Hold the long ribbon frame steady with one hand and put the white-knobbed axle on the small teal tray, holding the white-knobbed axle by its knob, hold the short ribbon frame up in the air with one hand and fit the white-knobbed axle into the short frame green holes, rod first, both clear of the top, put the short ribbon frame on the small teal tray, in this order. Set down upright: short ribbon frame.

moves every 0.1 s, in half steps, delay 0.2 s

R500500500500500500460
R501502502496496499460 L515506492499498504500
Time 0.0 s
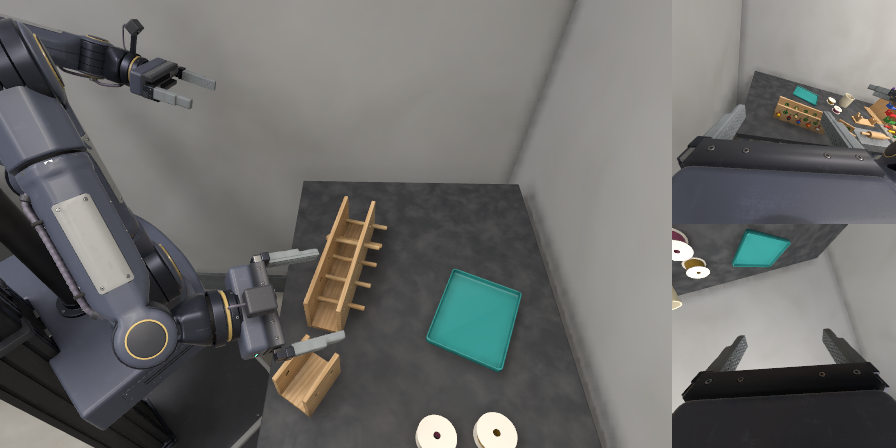C549 R493624327588529538471469591110e411551350 L426616445594528478485476404110e314557425

R506508506490488499460 L537514480495494509500
R512512510484480499500 L562524467493490515500
R512516514482476499500 L579530460490486518500
R512518516480472498460 L587536456489484522500
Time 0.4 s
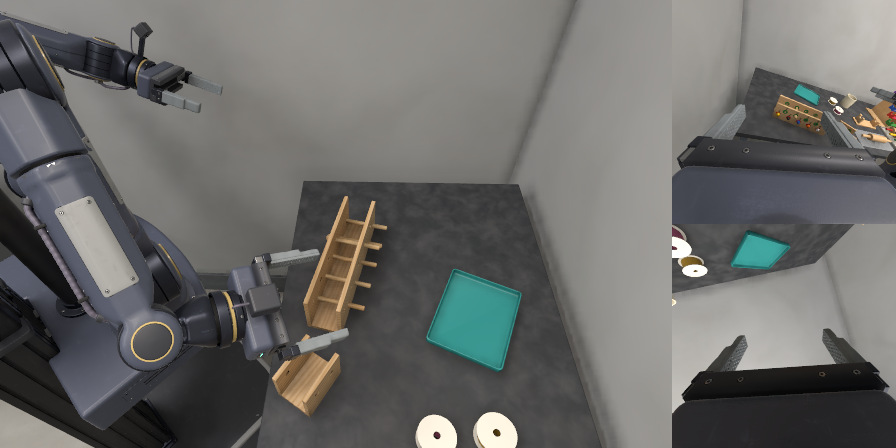C549 R494625328586531542465474590103e412551348 L432618442593532481489473404110e317556427

R512518514478472497460 L586540453489484524500
R514518515476472497462 L586542451486482525500
R514520517476472497500 L584542452485480527500
R512520516478470497500 L574540458487480529500
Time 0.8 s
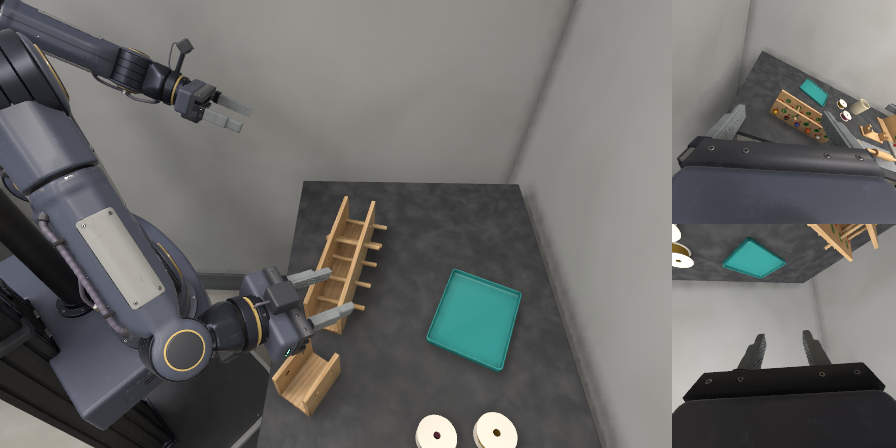C549 R497629331576537553447489584046e417551341 L451626432588546488505465407110e332555436

R510518514478472497500 L566538462487480529500
R510518514476472497500 L560536468485480527500
R512518516476470497500 L554536468485480527500
R511518512478472497500 L544534474487480527500
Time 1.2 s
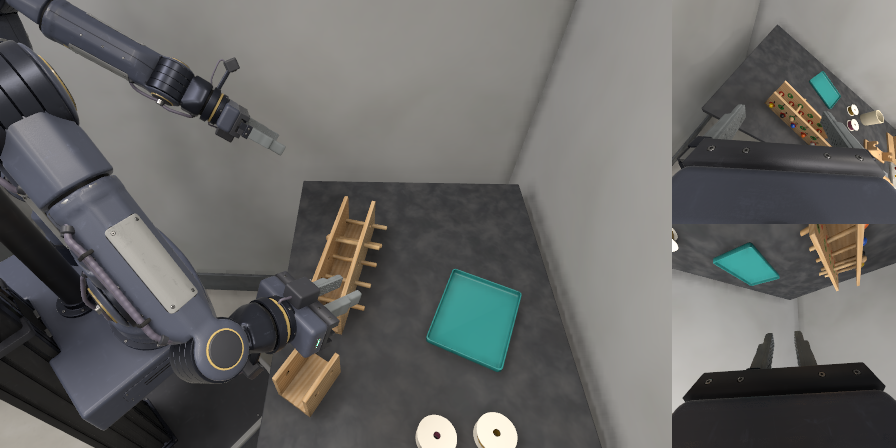C549 R500634335565546561430505571029e421551336 L467636423577563494528458413110e354556438

R510518514478472497500 L539532474485480529500
R510520514478472497500 L534530477485480529500
R510518514478472497500 L529530480485482527500
R509518511476472497500 L530530478485482527500
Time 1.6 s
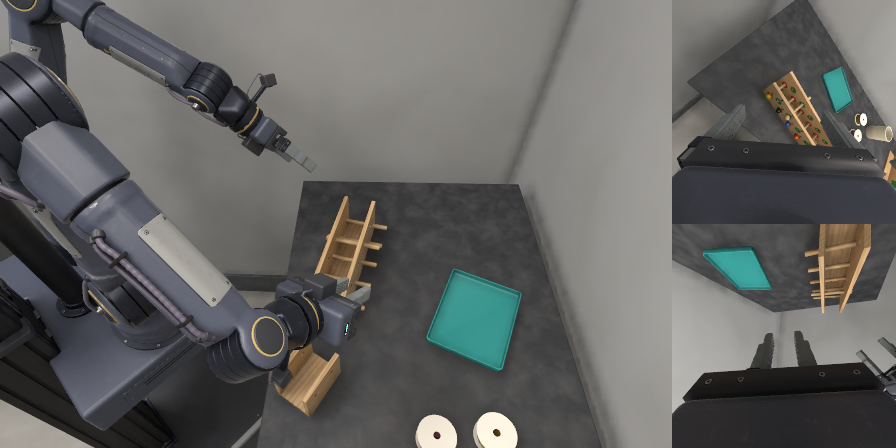C549 R503638338551556565416517552029e424552331 L478643417562578497550458424110e372561439

R509518511476472497500 L530530478485480527500
R511520512478472497500 L530530478487480527500
R511520512478472497500 L530530478487480529500e571552495
R509518511478472497500 L530528476485482527500e572564503
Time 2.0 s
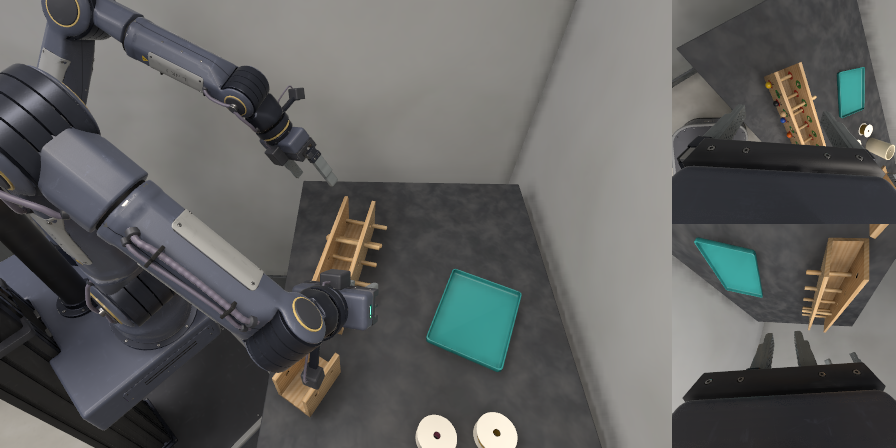C549 R506643340539567564408526529029e428553327 L485651413544589496569463437110e387569438

R509516511476472495500 L529528480485480527500e569570500
R509518511476470497500 L529528480485480527500e568574490
R512518510476470497500 L530528478485480527500e567578481
R512518508478472497500 L526524477488482526500e560578475
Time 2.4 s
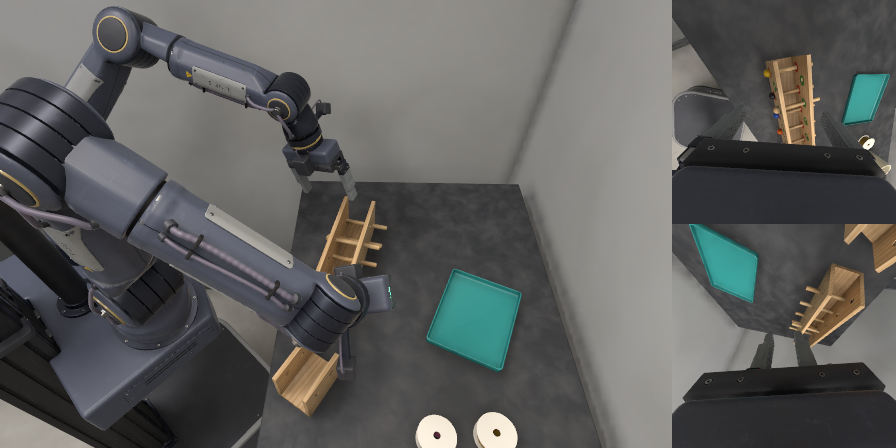C549 R509648343527576558405531503029e432554323 L492657408525596491584474452110e402582437

R510518509478474497500 L522520482490486520500e551574472
R505518510476472497500 L519516485491488516500e544568467
R500516513476472497500 L514512488491490514500e536560465
R496516513478472497500 L512510489495492511500e526550464
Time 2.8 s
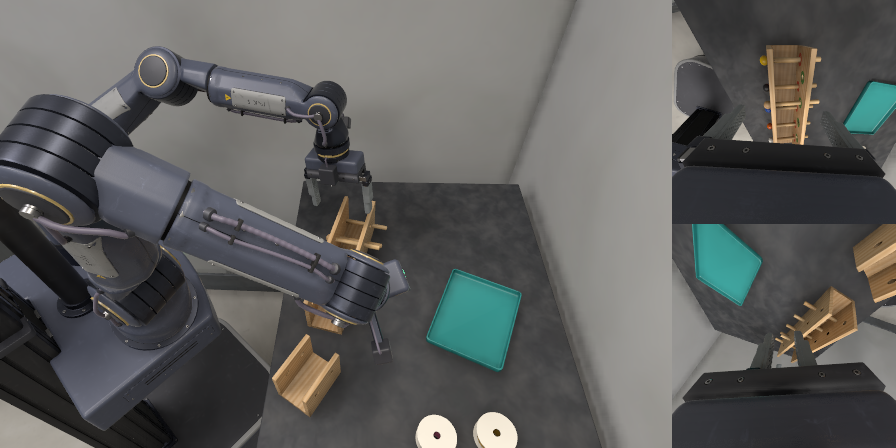C549 R512652345517586549408531477029e437556320 L498663403508598484593486465110e416598432

R487518515478472497500 L509510492495494509500e522546463
R480518519476470497500 L504506495496494505500e519532472
R475516521476472497500 L499502498499498502500
R466514521478472497500
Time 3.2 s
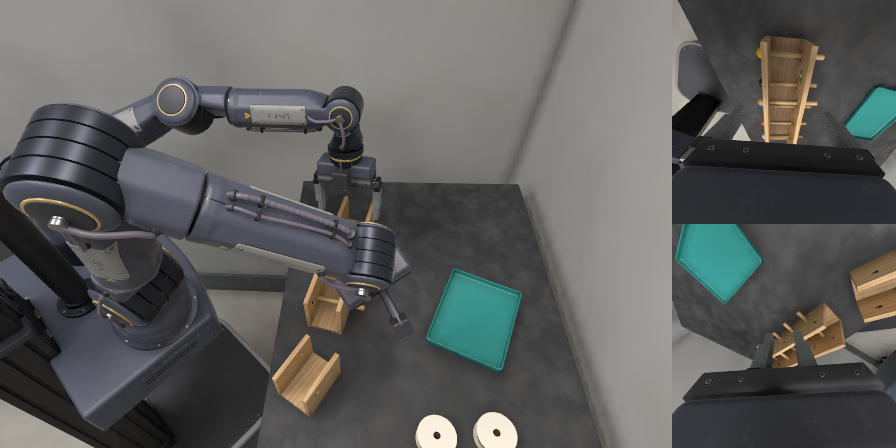C549 R511656348509593536416527452029e441558319 L501665401501598480595493471110e422610425

R459514523478470497500
R454514526476472497500
R447514530476472497500
R440514532478470497500
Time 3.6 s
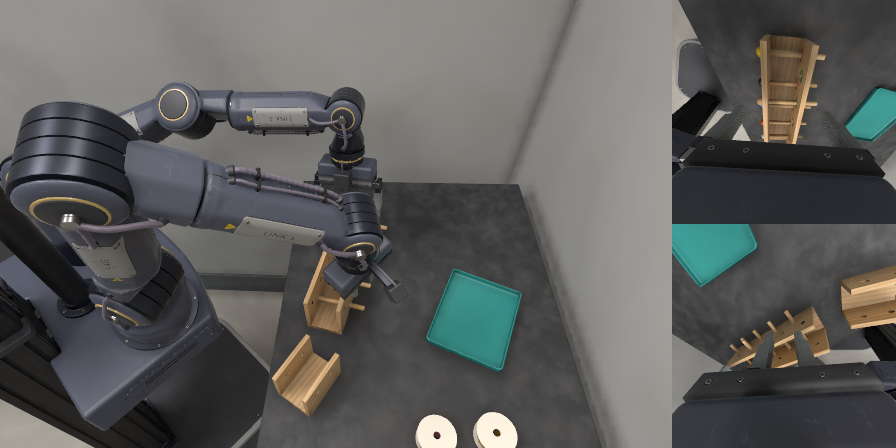C549 R504660353505598521429518431029e440558320 L501665401501598480596494471110e423612423

R436514533478472497500
R434512532478472497500
R431512533478472497500
R436512531478474497500
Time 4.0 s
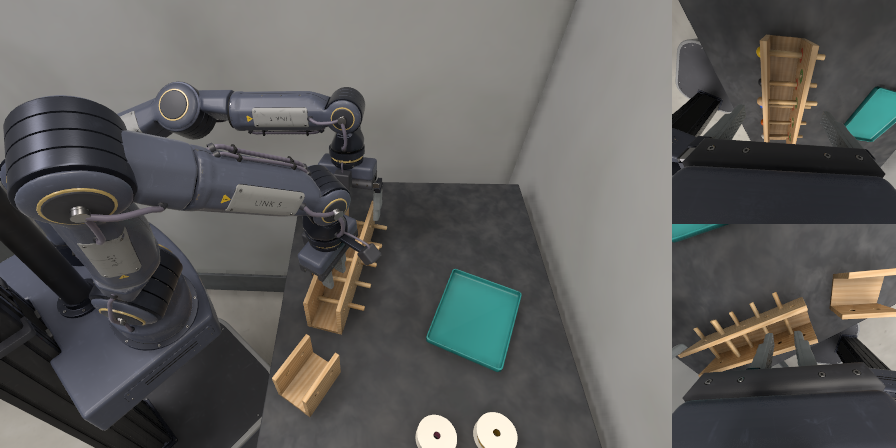C549 R491664360505600504446506416029e439557320 L501665401501598480596494471110e423612423

R444510527482478499500
R453508523486482498500
R461506517488484498500e535510502
R469506513490486499500e534510504
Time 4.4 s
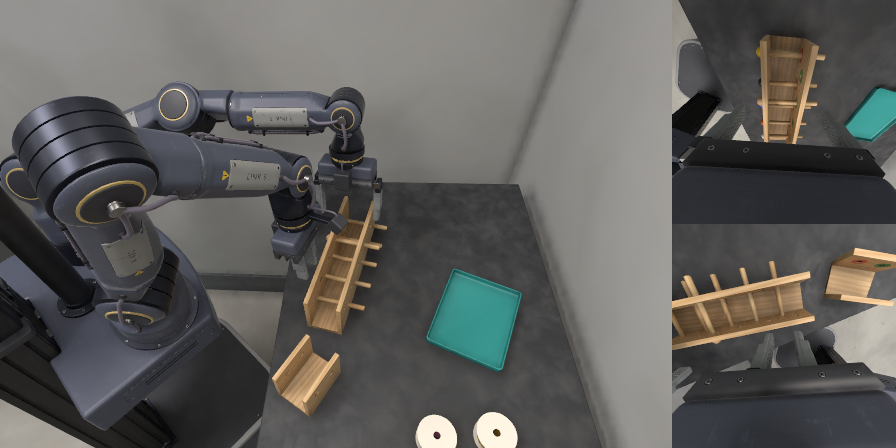C549 R479666367507599490463493407029e442558321 L501665401501598480596494471110e423612423

R476504511492490500500e525510506
R483502509e515508505
hold
R496498499500500500500
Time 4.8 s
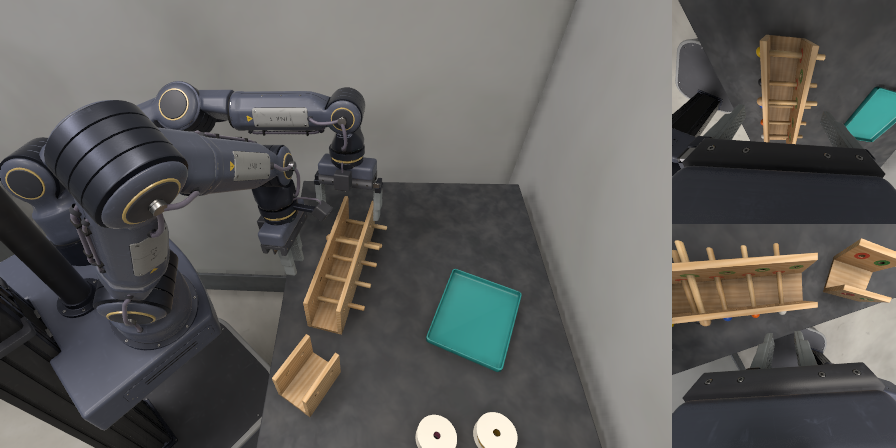C549 R473668370509598483472487405029e448560322 L501665401501598480596494471110e423612423

hold
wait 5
R496498501 L494496500
R494498500
hold
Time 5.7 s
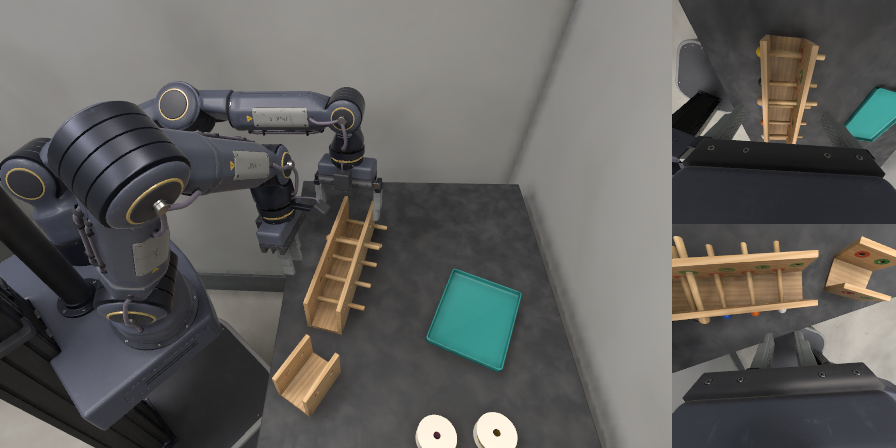C549 R472668370509598483472486405029e448560322 L501665401501598480596494471110e423611423

hold
R500502500 L496502499500500500493
R505520497 L495520494
R509540492 L497540491
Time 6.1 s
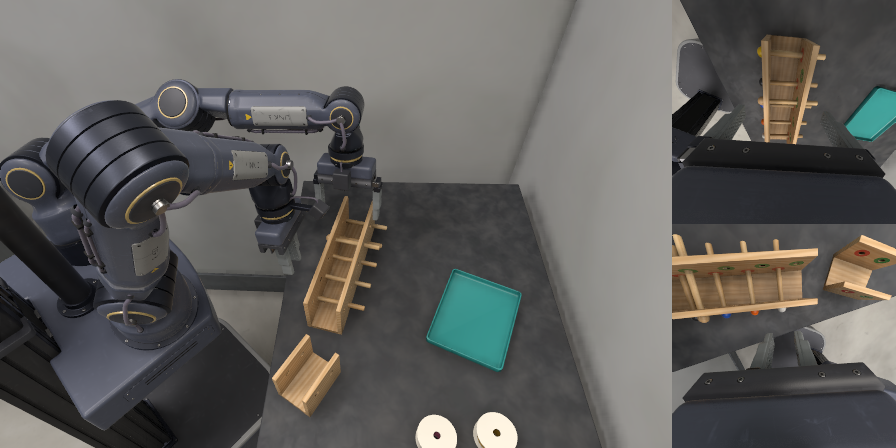C549 R472668370509598483472486405029e448560322 L501665401501598480596493471110e422611424

R514554488 L497548491
R514554488 L499540491
R511546491 L498532493498498499495
R509538492 L495524494
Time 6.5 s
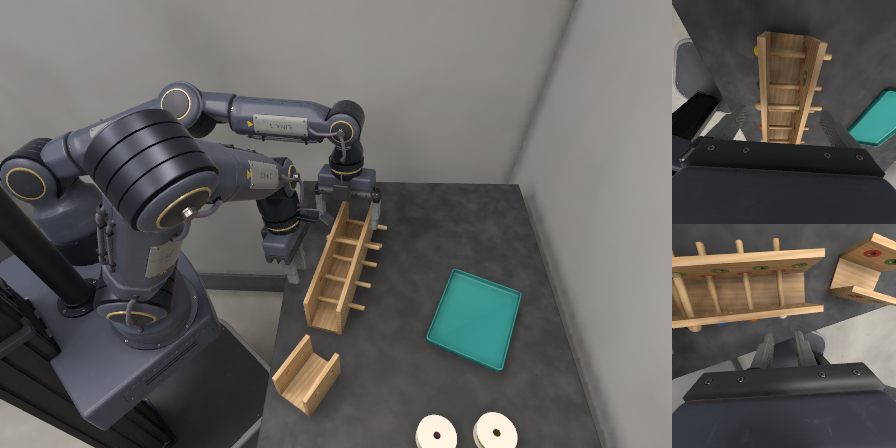C549 R475676368509598483472486405029e456563324 L500672399500598480596494471103e423613425

R506534494 L497512497500500500493
R504528493
R504526493 L496498499501500498493
R502522494 L496498501
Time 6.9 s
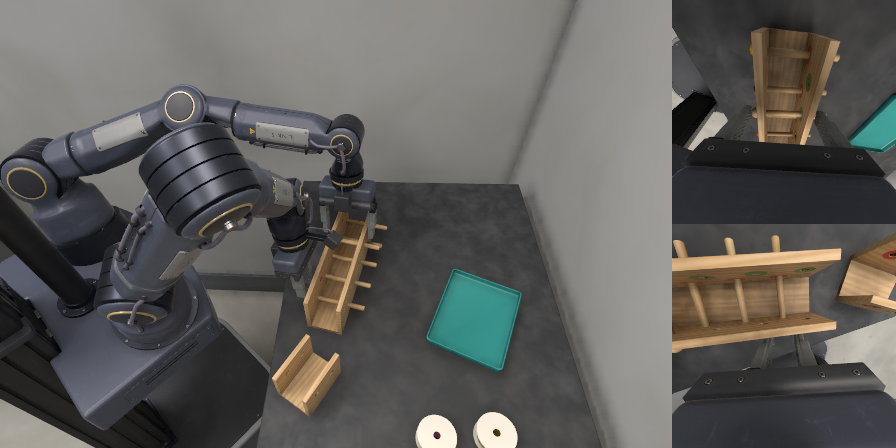C549 R477685367509598483472486405029e464568325 L501678398501598480596494472091e423615426

R501512498 L498498501500500500493
R498504499498498499500
L496498499500500500493
R498498499500500500493
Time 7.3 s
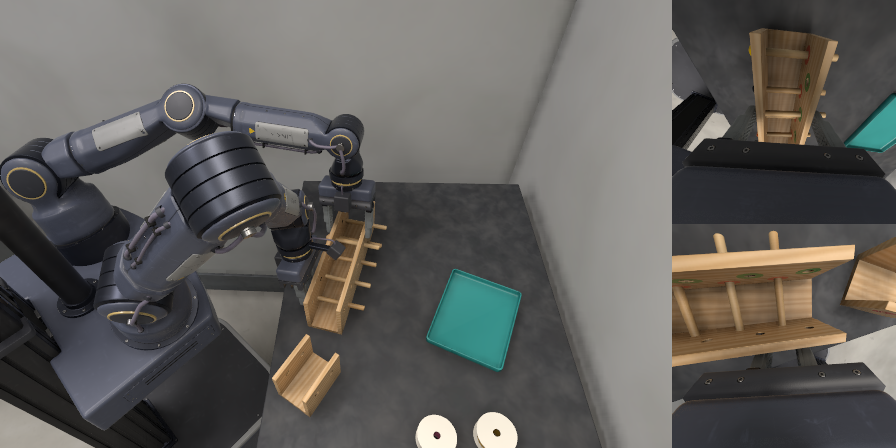C549 R478690365509598483472486405029e468571326 L501678398501598480596493472077e423615426

L496498501500500500493
hold
hold
hold
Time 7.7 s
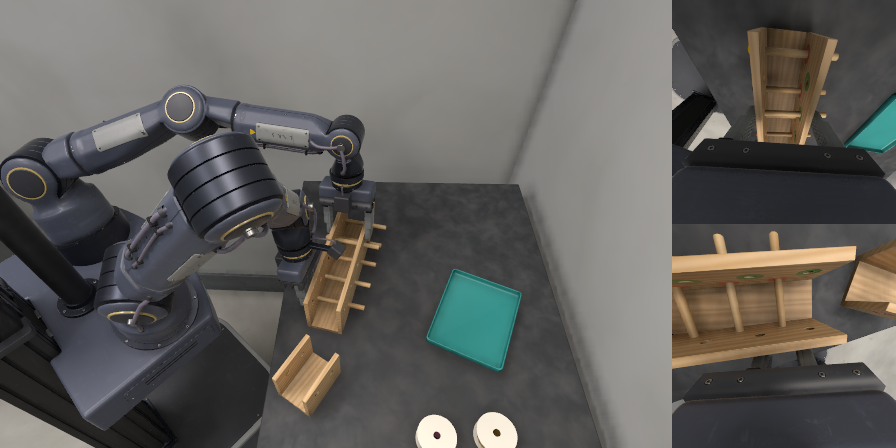C549 R478690365509598483472486405029e469572326 L500678398500598480596494472076e423615426

R498498501501500498493
hold
R498498499500500500493
hold
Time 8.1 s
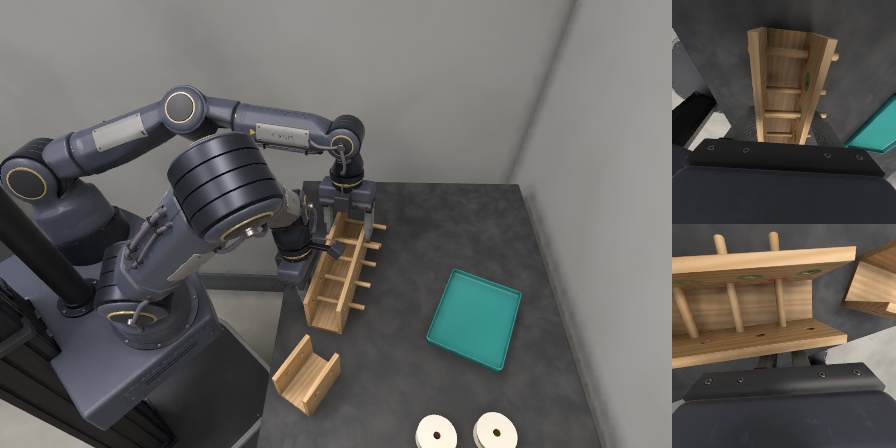C549 R478690365510598483472486405017e469571327 L500678398500598480596494472076e423615426

R496498499500500500493
hold
hold
hold
L498502499
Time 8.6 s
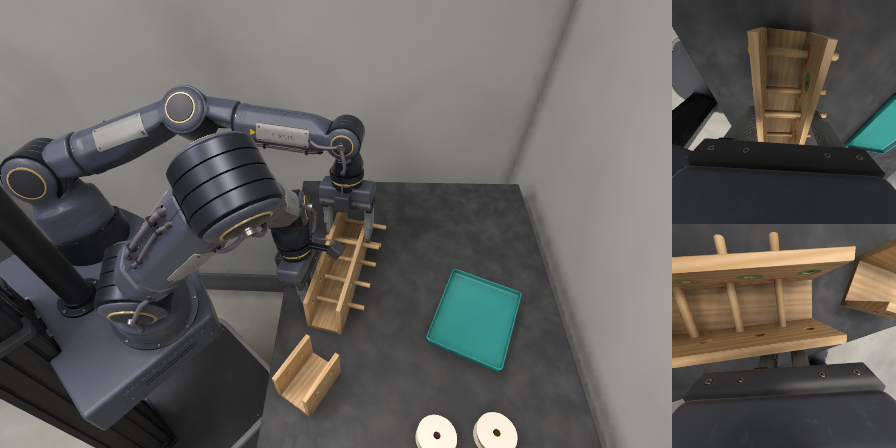C549 R478690365509598483472486405017e469571326 L500678398500598480596494472076e423615426

R496498501 L498504501
R486498504
R475498507e505504504
R468498509
R466498508 L500504500
R465498510
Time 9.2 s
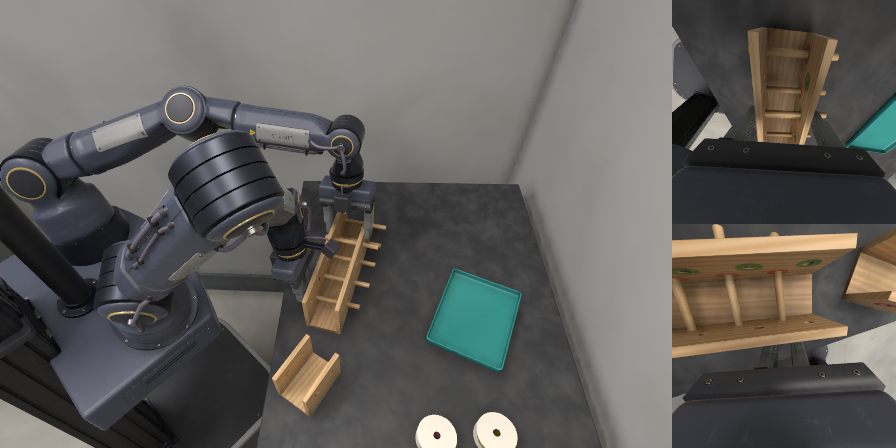C549 R475690366510598483472486405017e469572327 L500678398500598480596494471076e423615425

R464498510
R459498510
R452498513
R445498515
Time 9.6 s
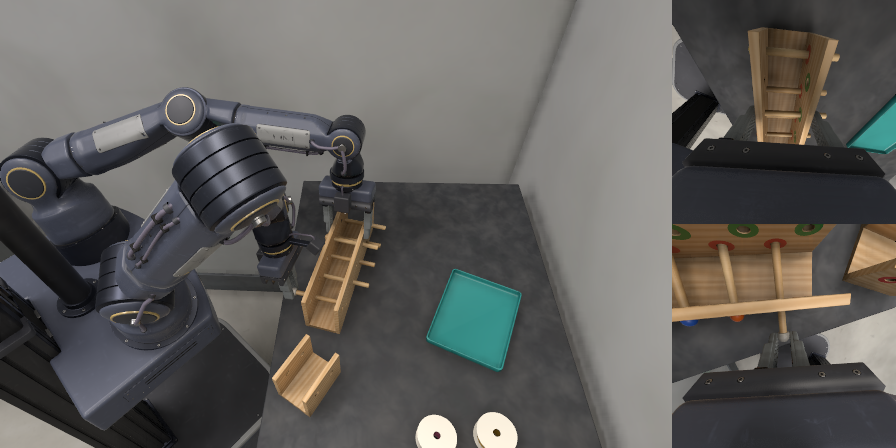C549 R468690368510598483472486405016e469572330 L500678398499598480595495471076e424616425

R445498515
R448500513e514510529
R454500513e515512527
R463498512
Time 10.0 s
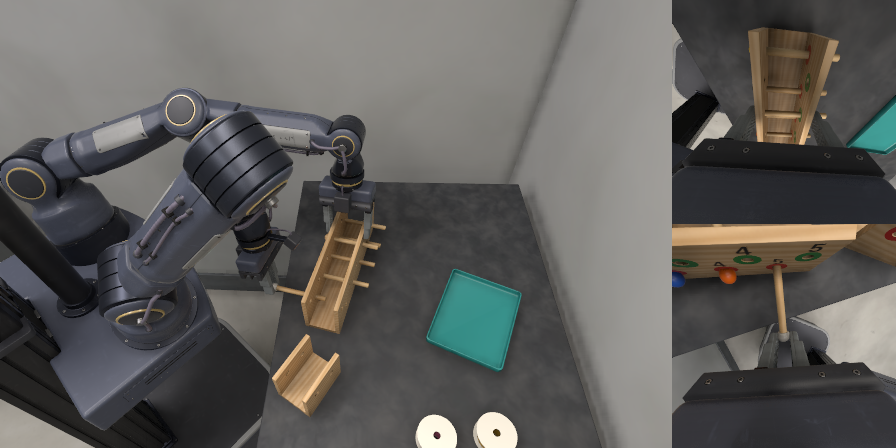C549 R457690372510598483472486405016e471572335 L500678398499598480596495471076e424616425

R470498508
hold
R494500500
hold
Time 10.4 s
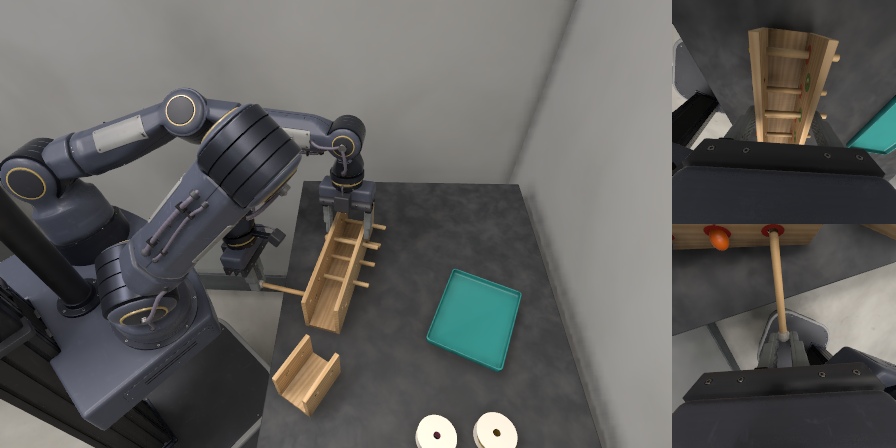C549 R450690374509598483472486405016e473573341 L500678398499598480596495471075e424616425

hold
R498498501
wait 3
R498472512505500497500
R499444525511498497500
R498420535516498496500
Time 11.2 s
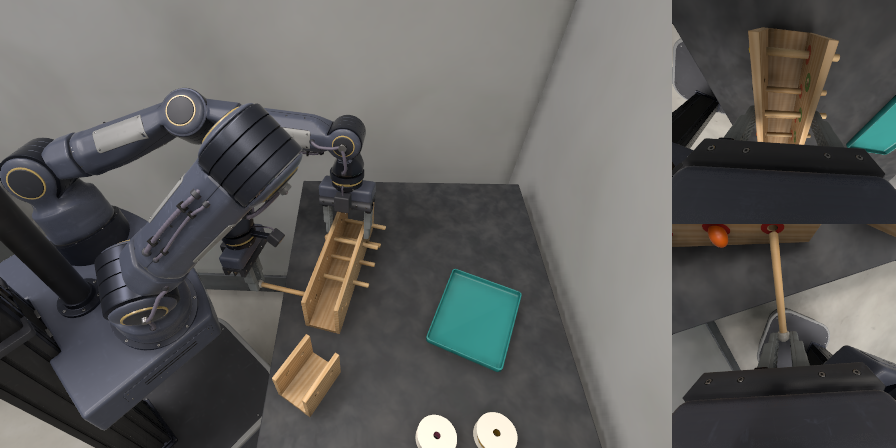C549 R450690374509598483472486405016e473574341 L500678398499598480596495471075e424616425

R503408537518498495500
R526414516518496495500
R554432489514494496500
R571462459507494496500 L501504498
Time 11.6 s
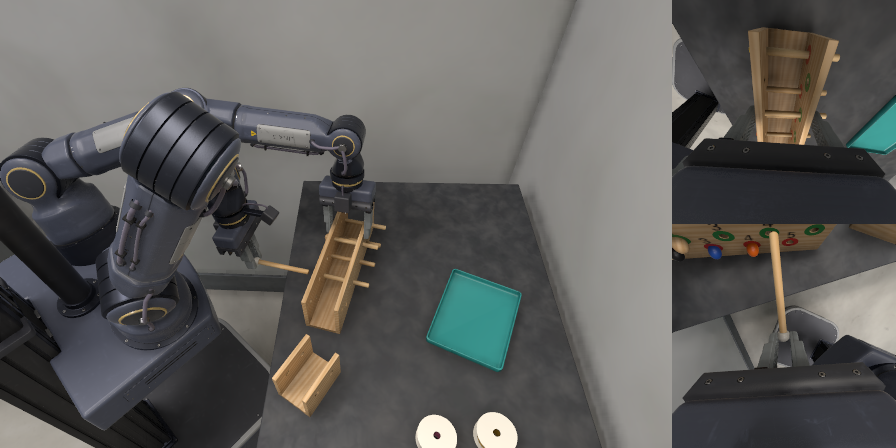C549 R451672381513599496474499404016e448559325 L500678398499598480596495472075e424616425

R581488441502494494500
R586498432499494496500
R588498433497494495500
R588498437497494495500
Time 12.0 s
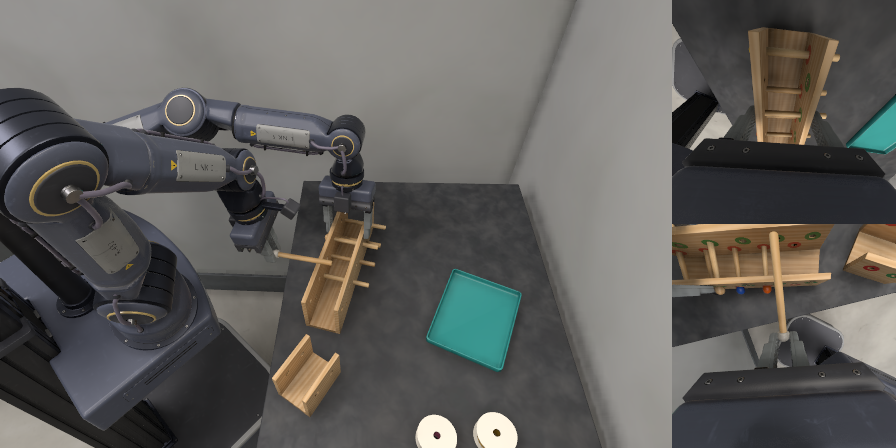C549 R467665372516599502478505403016e429554321 L500678398499598480596495472075e424616425

R592498440498494493500
R597498448498492493500
R599500457496492493500
R602500467496492493500
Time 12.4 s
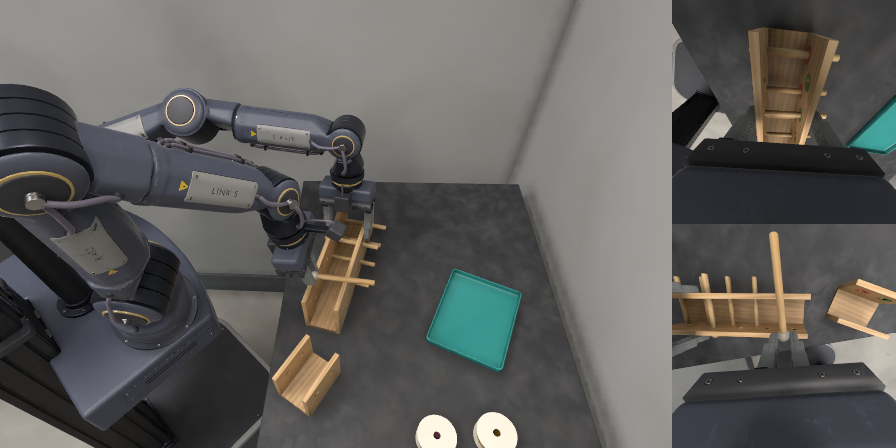C549 R485665360519598502481505402016e430554321 L500678398499598480596495472075e424616425

R606500476496490493500
R609500485497488491500
R609500494497488491500e573534487
R608500502499488491500
